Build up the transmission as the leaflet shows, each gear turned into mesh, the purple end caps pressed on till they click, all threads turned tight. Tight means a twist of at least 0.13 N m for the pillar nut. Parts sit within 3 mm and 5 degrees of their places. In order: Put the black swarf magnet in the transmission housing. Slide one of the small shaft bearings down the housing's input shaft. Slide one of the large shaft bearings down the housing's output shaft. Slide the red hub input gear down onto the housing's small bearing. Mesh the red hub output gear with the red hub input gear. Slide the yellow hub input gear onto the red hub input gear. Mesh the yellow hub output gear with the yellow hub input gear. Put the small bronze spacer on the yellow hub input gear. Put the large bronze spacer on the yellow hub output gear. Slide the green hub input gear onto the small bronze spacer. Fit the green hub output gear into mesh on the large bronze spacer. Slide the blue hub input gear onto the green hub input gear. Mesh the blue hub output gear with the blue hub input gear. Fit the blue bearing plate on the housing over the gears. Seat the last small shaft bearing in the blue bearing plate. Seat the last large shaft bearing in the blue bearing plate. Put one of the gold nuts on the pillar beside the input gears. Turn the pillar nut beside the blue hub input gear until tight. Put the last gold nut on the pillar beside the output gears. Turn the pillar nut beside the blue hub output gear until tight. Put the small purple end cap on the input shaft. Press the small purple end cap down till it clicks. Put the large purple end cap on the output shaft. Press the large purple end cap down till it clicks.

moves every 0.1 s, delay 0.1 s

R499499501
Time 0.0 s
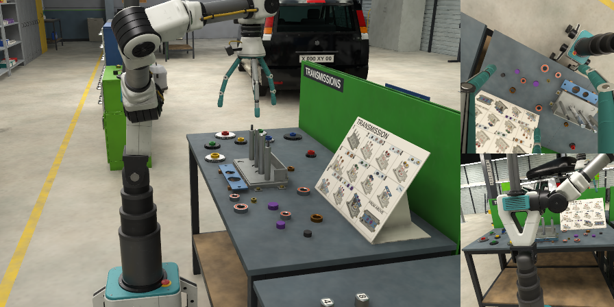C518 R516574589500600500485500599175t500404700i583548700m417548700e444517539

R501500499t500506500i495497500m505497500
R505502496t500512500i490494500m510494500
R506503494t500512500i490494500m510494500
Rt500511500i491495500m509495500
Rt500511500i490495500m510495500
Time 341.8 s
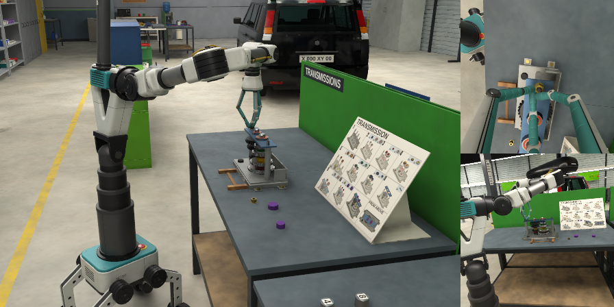C518 R524620706500600500598500480006t500490700i493504695m493494699e485547627

R501487503i504496501m506506500
R501489502i502496500
Rt500503499i501496500m506503499
hold
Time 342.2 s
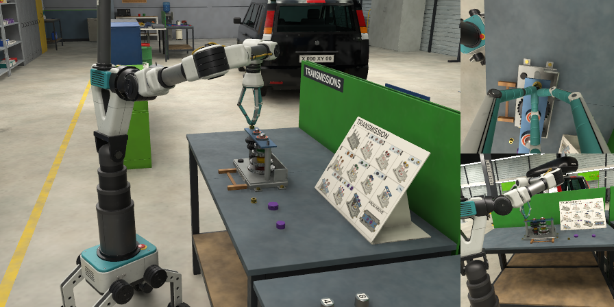C518 R524617707500600500598500481000t500492699i501504699m494498699e485545627

hold
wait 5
Rt500501499i500498499m505502499
Rt500496500i506501500m499505500
Rt500490500i512505500m491509500
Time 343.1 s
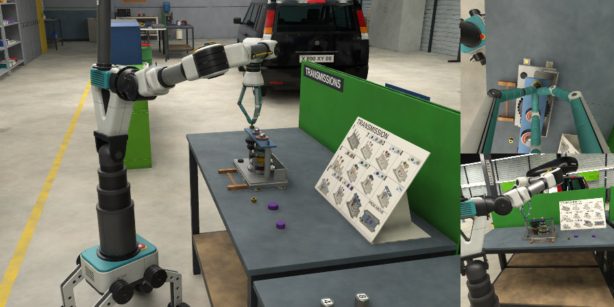C518 R525616707500600500598500481000t500492699i503503699m494499700e485545627

Rt500488500i513507500m489509500
Rt500492500m491506500
Rm496503500
hold
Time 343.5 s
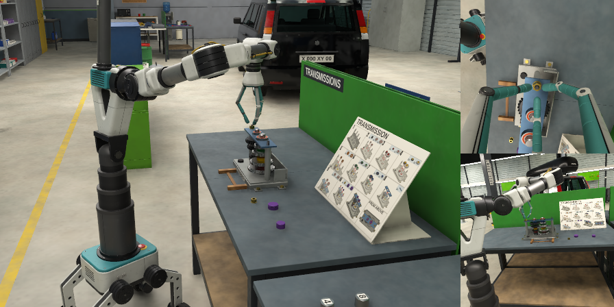C518 R525616707500600500598500481026t500480699i517510699m484509700e485545627

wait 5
R498503500
R498508500
R498512500
R499513500
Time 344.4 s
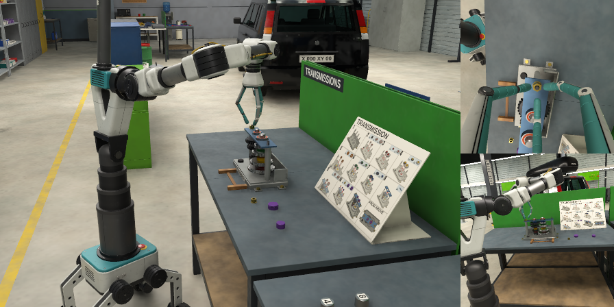C518 R524618707500600500598500481028t500480699i518510699m482510700e485546627

R499509501
hold
hold
R498499500
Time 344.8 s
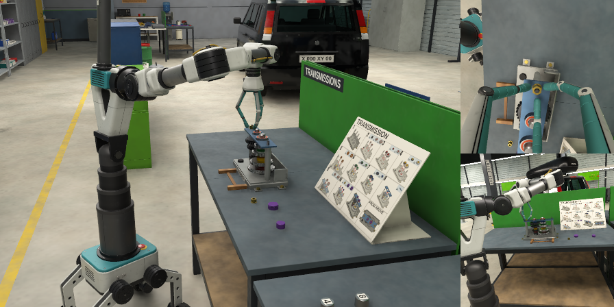C518 R525621707500600500598500481028t500480699i518510699m482510700e485547627

hold
hold
hold
R499498500500483500500t500502499i497498499m503498499
R499498500500466500500t500507498i491495497m510494497
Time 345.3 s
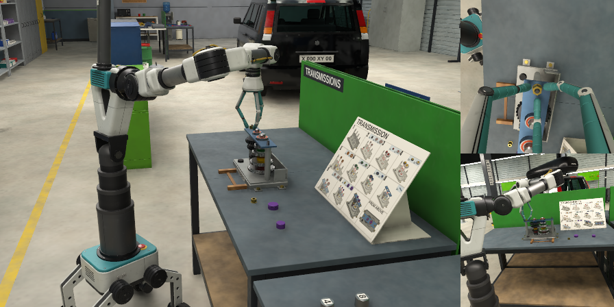C518 R524621707500600500598500481028t500480699i518510699m482510700e485547627

R499499500500452500500t500504500i497498500m504498500
R499499501500450500500t500502501i502501501m502499501
R498499500500463500500t500496501i503501501m501499501
R498498500500479500500m503498501
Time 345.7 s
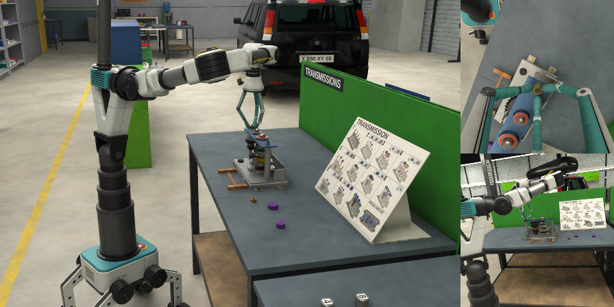C518 R525621707500600500597500524019t500484699i515509699m488507699e486549627

Rm504498500
Rm504498500
Rm504497500
Rt500502499i497498499m504498498
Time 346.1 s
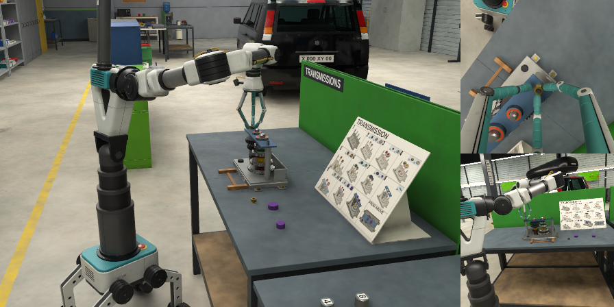C518 R525621707500600500591500541019t500481699i517510699m492505700e486550627

Rt500510497i488493496m512493494
Rt500516495i479488492m520488490
Rt500515495i478487491m523487489
R497498501t500508497i487493495m514492494
Rt500501500i498499500m502499500
R496498502t500498500i501501500m499501500
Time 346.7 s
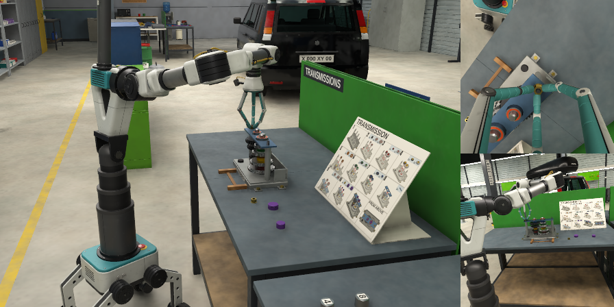C518 R525621707500600500591500541012t500487697i514508698m493503699e486550627

R496498503t500497500i502501500m499501500
R496493503t500499500i500499500m501499499
R497481501500501500500i501500500m502499499
R498470497500505500500t500499500i501500500m501500499
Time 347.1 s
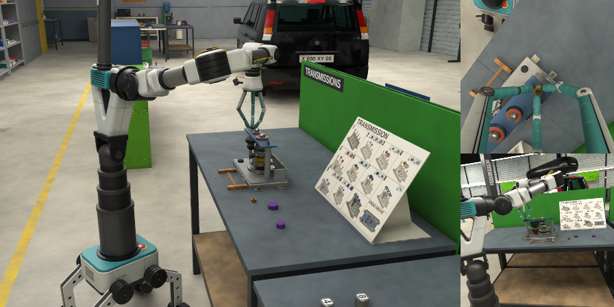C518 R524621708500600500591500541018t500484697i515509699m489506700e486549627

R498465490500512500500t500501500i501500500
R498469481500521500500t500499501m495503500
R498478471500532500500t500498501i501501500m493504500
R499487465500537500500t500497501m494504500e496546479
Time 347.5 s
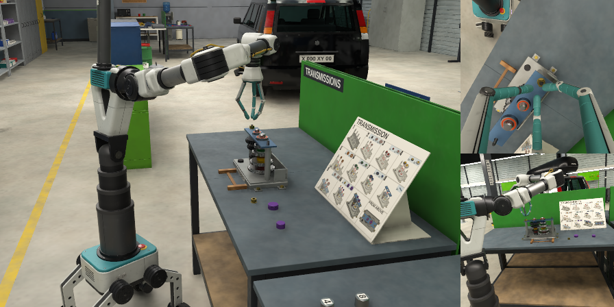C518 R524610703500600500598500522021t500483698i516509699m486507699e483549624

R498493469500534500500t500497501i501501501e502559484
R498497477499527500500e506556492
R498498484499521500500e496518492
R498499485498518500500e484483488
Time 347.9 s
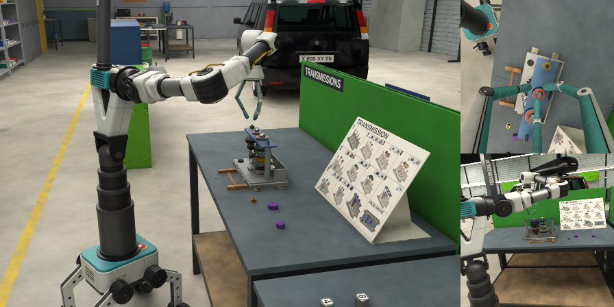C518 R524608694500600501600500490026t500481699i517510700m483510699e484563620

R498498484499518500500e474462484
R497498478499523500500e467455483
R498499470500533500500e461457481
R498498461500543500500
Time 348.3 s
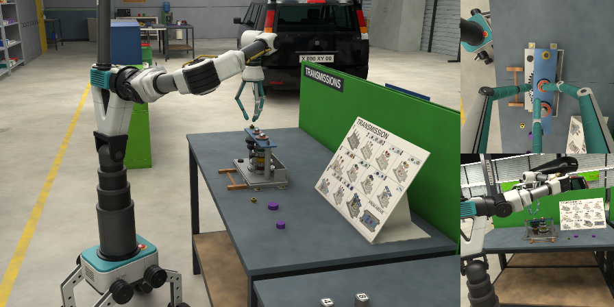C518 R523608688499600500595500468026t500480699i517510700m483510699e477556616

R498498455500549499500
R498499454500551499500
R498501455500551500500
R498503455500550500500
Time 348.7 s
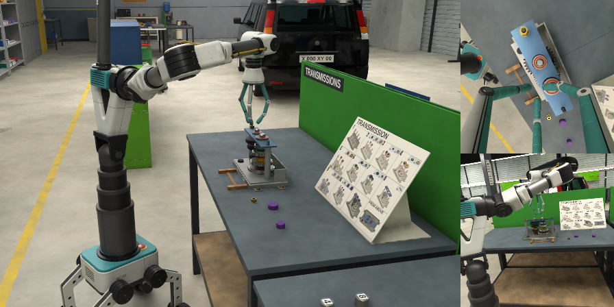C518 R523608674500600500565500424026t500480699i517510700m483510699e463543610

R497505454500550500500e466487489
R498507454500550499500e469492490
R497508455500550500500
R498509455500550500500
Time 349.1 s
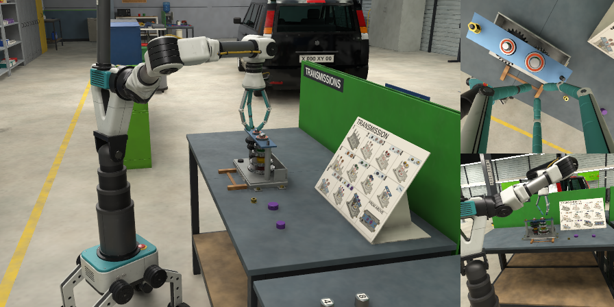C518 R522611659500600501513501401026t500480699i517510700m483510699e451538607

R498510455499550500500
R498512455499549500500
R497517456499548500500
R497524458499546500500
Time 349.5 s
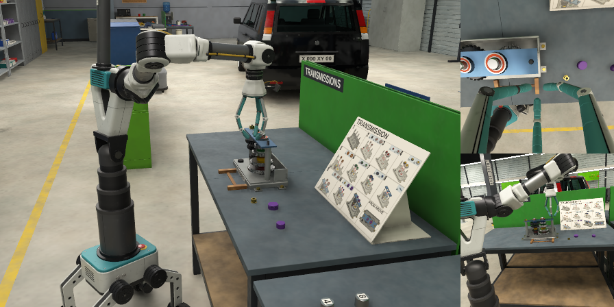C518 R522615644500600500458500409026t500480699i517510700m483510699e442534605

R497533461499544500500
R498540464500541499500
R498544465500539499500
R498546466500538499500
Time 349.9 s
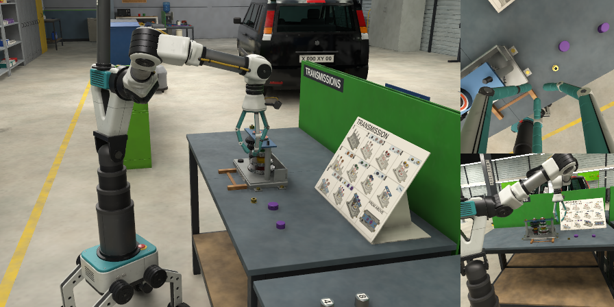C518 R521626632500600500419500441026t500480699i517510700m483510699e438532605

R498547466499537500500
R498549470499534500500
R498549473499529500500
R498545480499522500500
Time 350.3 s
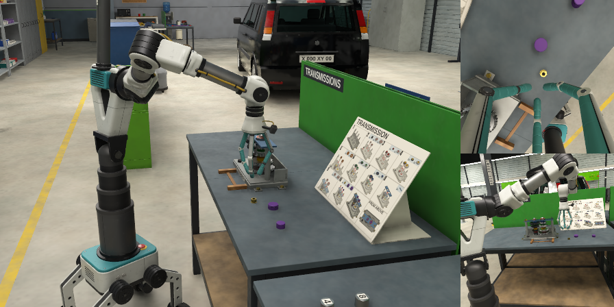C518 R521642621499600500402500478026t500480699i517510700m483510699e439533605

R498537487500514499500
R499525494500508499500
R499513498
hold
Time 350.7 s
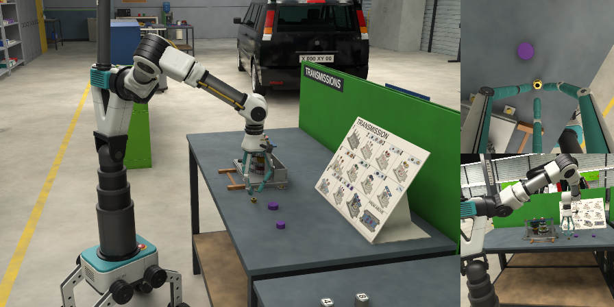C518 R521654616500600501400500495026t500480699i517510700m483510699e443537604

hold
hold
R499503499499496500500
R500507497499493500500
R500511497500491500500
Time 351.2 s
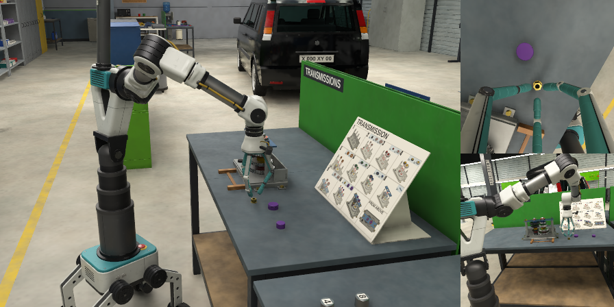C518 R521655616500600500400500495026t500480699i517510700m483510699e443537604

R500512499500491500500
R499512500500493500500
R499511501
R499507501500498500500
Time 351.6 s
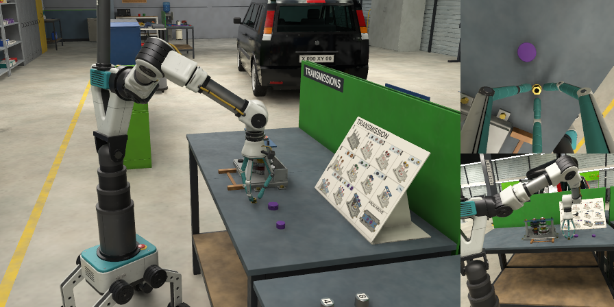C518 R521659615500600500401500485026t500480699i517510700m483510699e444539603

hold
hold
Rt500502500i497498500m502499500
Rt500508500i492496500m506496500
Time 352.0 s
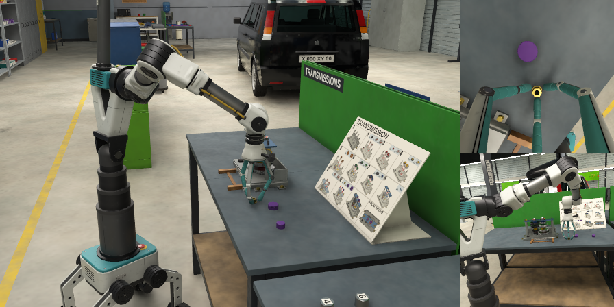C518 R521661615500600500401500483026t500480699i517510700m483510699e445540603

Rt500501500i498499499m501500500
Rt500505498i493496497m507496498
Rt500511496i486491494m514492495
Rt500517495i479488492m521488492
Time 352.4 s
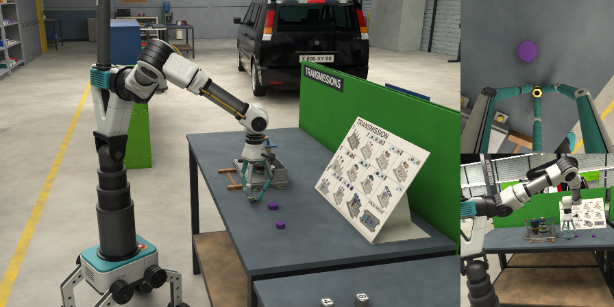C518 R521661615500600500401500483014t500486698i511506698m488507698e445540603

hold
hold
Rt500514495
hold
hold
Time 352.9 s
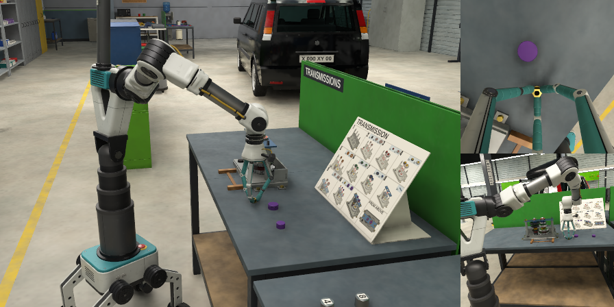C518 R521661615500600500401500483011t500488698i510506698m489507698e445540603

R499486501500497500500
R500474503500493500500
R502463507500484499500
R503460512500475499500
R505461516500466500500
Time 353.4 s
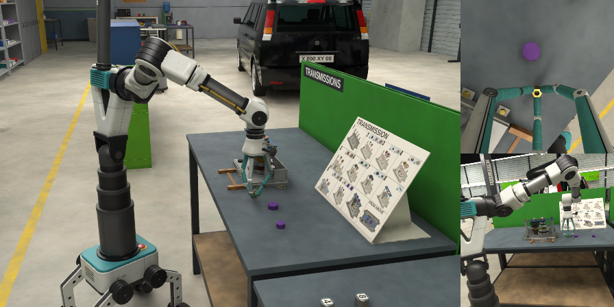C518 R521655616500600500403500476011t500488698i510506698m489507698e443538603

R506463518500460500500
R506465519500457500500
R506466520500457500500
R506466520500457500500
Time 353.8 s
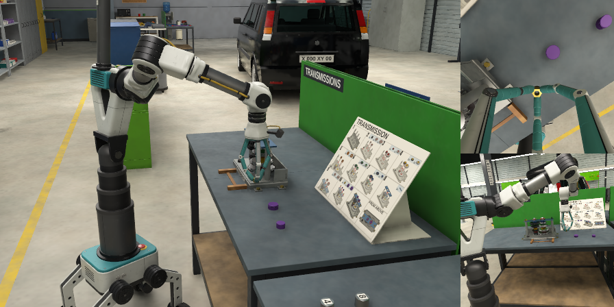C518 R524643621500600500421500439011t500488698i510506698m489507698e441537603

R506466520500457500500
R507467520500456500500
R506467519500456500500e509510498
R506469520500456501500
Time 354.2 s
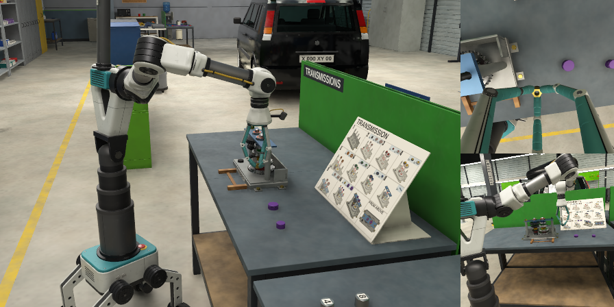C518 R526633627500600500459500409011t500488698i510506698m489507698e441537603

R506471520500455501500
R506474521500454500500
R507476521500453500500
R506478521501453500500
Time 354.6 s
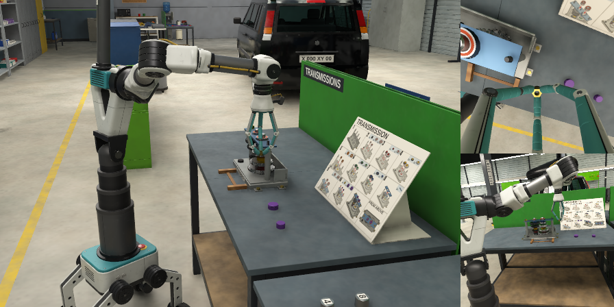C518 R528623634500600500509500400011t500488698i510506698m489507698e444540603

R507480521500453500500
R507481521500453500500
R507482522500453500500
R506484522500452500500
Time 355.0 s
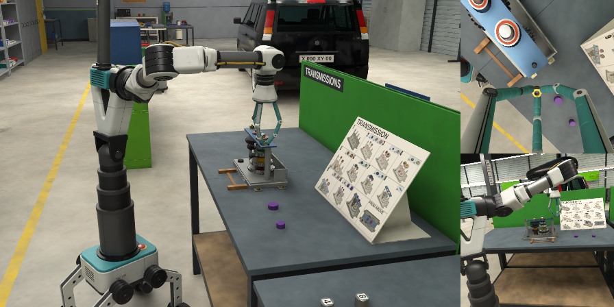C518 R531617641500600500558500419011t500488698i510506698m489507698e449543604

R506487522500452500500
R506493520500454500500e520517504
R505498518500458500500
R504503515500467500500
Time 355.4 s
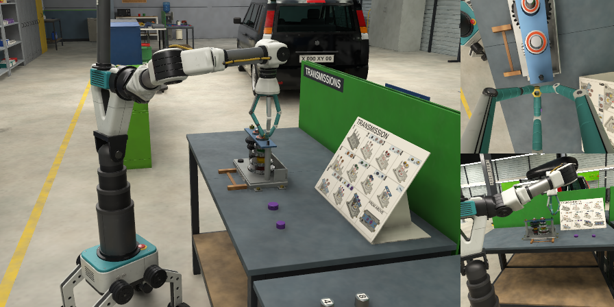C518 R534613647500600500592500460011t500488698i510506698m489507698e455546605

R503505511500476500500
R500504506500486500500
R499502503
hold
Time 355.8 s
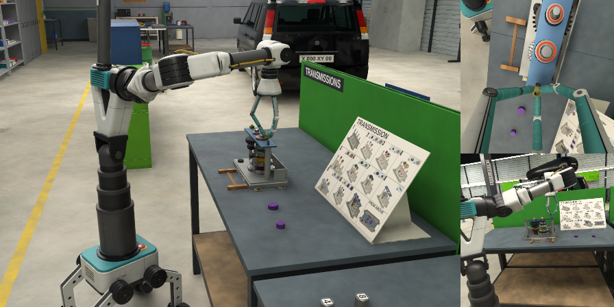C518 R535614652500600500600500492011t500488698i510506698m489507698e459550606

hold
hold
R499498500500484500500
R499499501500471500500
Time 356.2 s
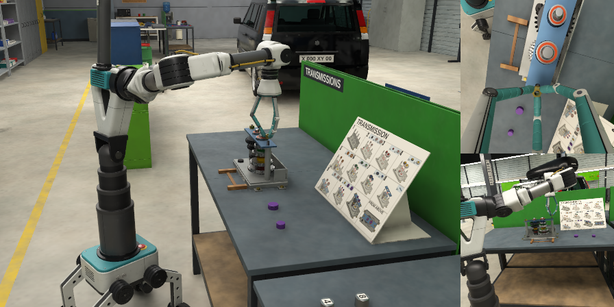C518 R535615652500600500600500494011t500488698i510506698m489507698e459550606

R499503501500471500500
R499507502500482500500
R499510502
R499511502
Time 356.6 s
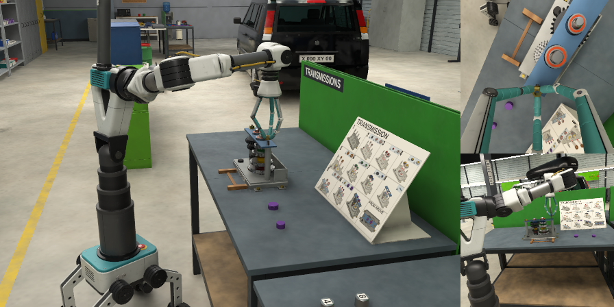C518 R536617652500600500598500522011t500488698i510506698m489507698e460551605

R498511501
R498510500
R498506500
Ri481488491m520490491
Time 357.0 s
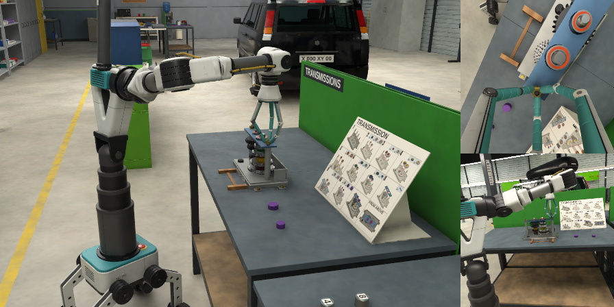C518 R536620652500600500598500522011t500488698i509506698m489507699e460552605

hold
hold
R498502501500521500500t500515494i479487490m522488490
R498502501500543500500t500516494i478487490m523488490
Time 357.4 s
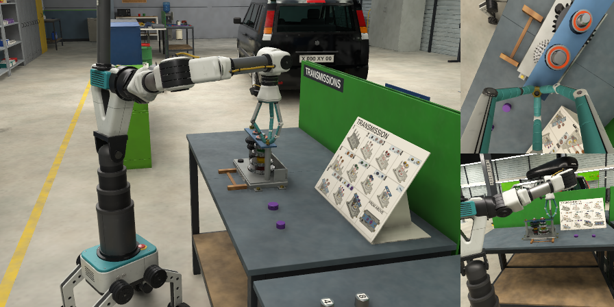C518 R536620652500600500598500522011t500488698i509506698m489507698e459552605

R498501501500561500500e500496501
R498501501500567500500
R499501501500569500500
R498501501500569500500
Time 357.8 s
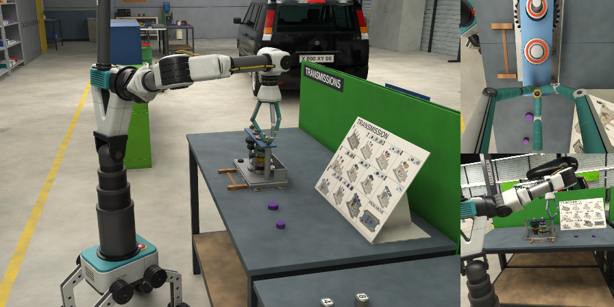C518 R536620652500600500591500459011t500488698i510506698m490507698e459550606

R498501501500570500500
R498501501500569500500
R498501501500570500500
R498501501500569500500e499491503
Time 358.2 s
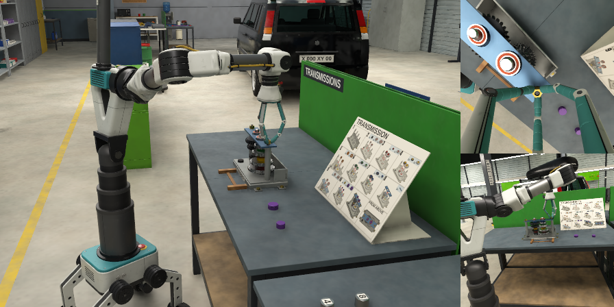C518 R536620652500600500528500404011t500488698i510506698m490508698e458545607

R498502501500570500500t500515495i477487489m522485490
R498501501500569500500
R498501501500570500500
R498501502500569500500
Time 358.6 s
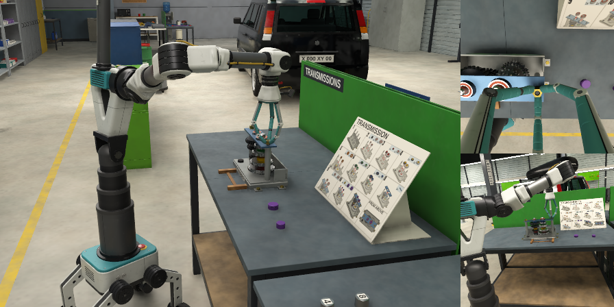C518 R536620652500600500461500408011t500488698i510506698m490507698e458542608

R498501502500569499500i476488489m521486490
R498502502500569499500
R498501501500570500500
R498501501501570500500
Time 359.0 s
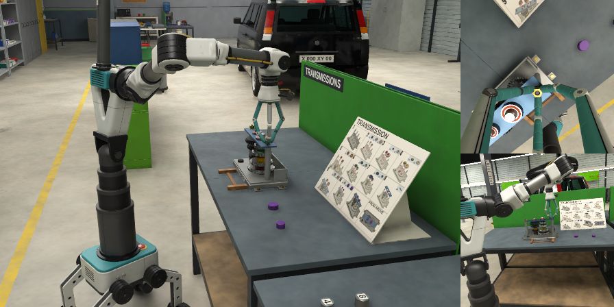C518 R536620652500600499408500461011t500488698i511506698m491507698e457536610

R499501501501570500500i475489489m519486491e501485509
R498501502500569500500
R498501502500569500500
R499502502500569500500
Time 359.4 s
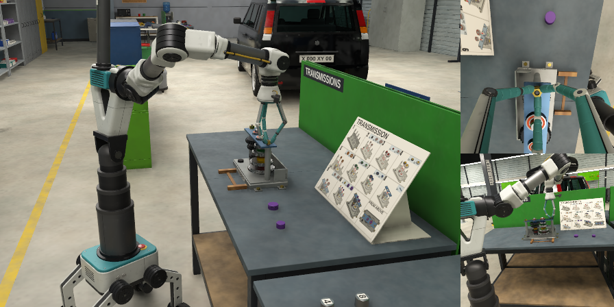C518 R536620652500600500407500537011t500488698i510506698m490507698e456529614

R499502502500570500500
R499501501500570500500
R499501501500570500500
R499501501500569500500
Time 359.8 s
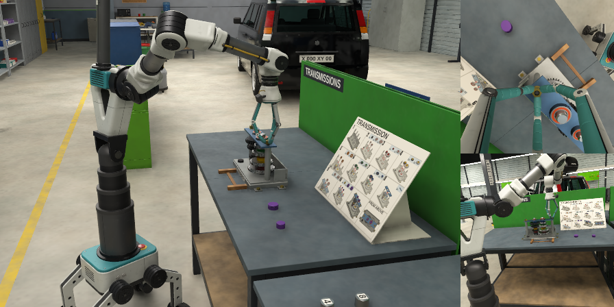C518 R536620652500600500460500592011t500487698i510506698m490506698e456521619

R499502501500569499500
R499502501500569499500e504485518
R499501501500570499500e504490514
R499501501501566500500t500512496i481492493m516490494
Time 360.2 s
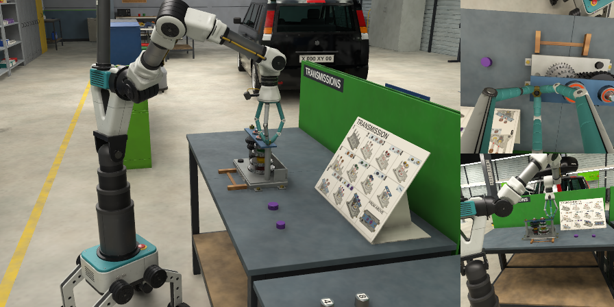C518 R536621652500600499535501594011t500487698i510506698m490506698e456512627

R498501500501548500500t500504499i494497498m506497498
R498500500501527500500t500499500i501500500m500501500
Rt500499500i501501500m499501500
R498499499500500500500t500499500i501501500m499500500
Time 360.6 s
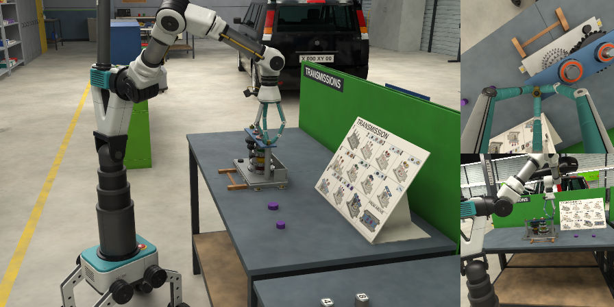C518 R536621652500600500576500565014t500486699i511506698m488508699e456509632

R498498499500479500500t500498500i502501500m499500500
R499498500500456500500
R498498500500439500500t500499500
R499498500500431500500
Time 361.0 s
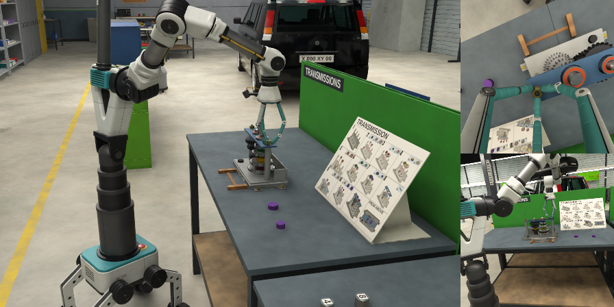C518 R536621652500600500556500583018t500484699i513507698m487508699e456511629

R499498500500430500500
R499498501500429500500m500500499
R498499501500429500500
R498499500500429500500t500499500i502501500m498501500
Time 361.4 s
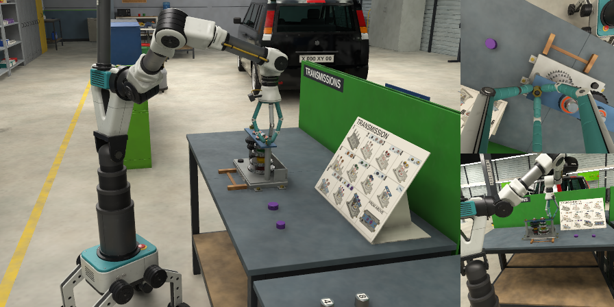C518 R536620652500600500481500598019t500484699i514507698m487508698e455519621

R498499500500429500500t500498501i502502501
R499498500500429500500i502502501m498501501
R499499501500429499500t500498501i502501501m498501501
R499498500500429499500t500499500
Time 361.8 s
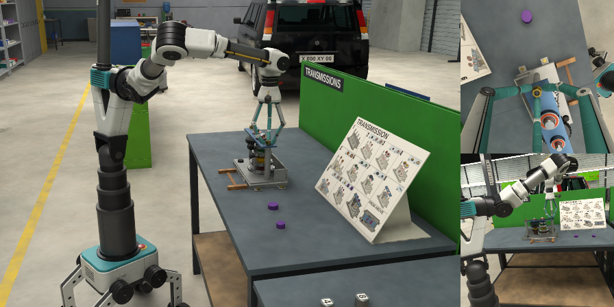C518 R536621652499600500416499554023t500482700i516509699m485509699e456528614

R498499500500429499500e505528487
R498498500499429500500
R498499501499428500500
R499499501500428500500
